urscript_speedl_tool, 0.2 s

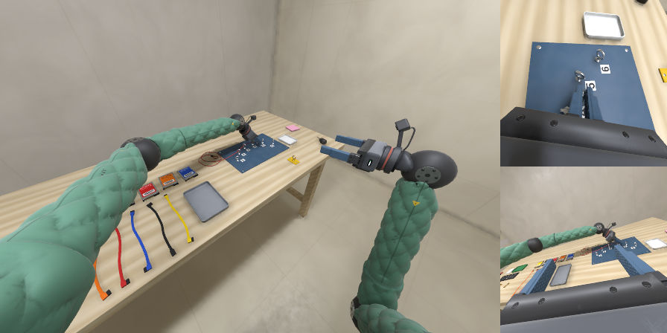R 249 262 430, -73 8 68, 68 12 72, 110. L 54 538 917, 61 74 29, 43 0 -90, 6. Camera 572, 0 63 78, 100 0 0

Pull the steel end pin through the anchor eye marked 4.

speedl(in_tool([0.001, -0.003, 0.003, 0.00, 0.00, 0.00]), a=5) # right
rq_move(0) # right
speedl(in_tool([0.051, 0.088, 0.063, -0.43, 0.13, 0.44]), a=5) # left
rq_move(254) # left
